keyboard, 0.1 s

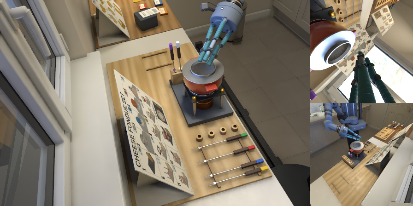R 101 572 714, -52 46 -72, 75 -16 -65, 23. Base. Camera 1662, -10 73 68, 99 13 0

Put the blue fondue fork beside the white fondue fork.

> d3 f4 s15 i3 q3 j1
